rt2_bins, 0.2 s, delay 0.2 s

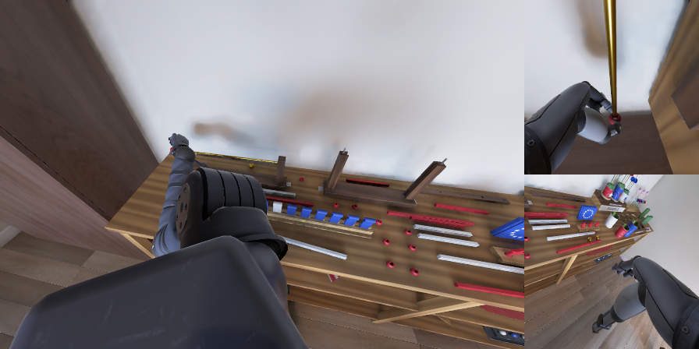R 510 -201 1177, 0 0 -100, 100 0 0, 96, tips 15 -12 123, 21 106 124, 4 106 125, -13 107 122, -28 104 102. L -89 838 979, -65 54 -53, -49 -83 -26, 8, tips 15 -30 124, 16 -61 125, 6 -45 62, -10 -42 56, -22 -42 51. Base. Head 70 46. Camera 78 76 1487, 24 65 -72, 94 -34 0

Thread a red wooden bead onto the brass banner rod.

0 128 128 128 128 128 128 0 128 128 128 128 128 128 128 128 128 128 128 128 128 128 128 136 123 128 128 128 128 255 128 128 128 128 128 128 128 128 128 128 128 128 128 128 128 128 128 128 128 128
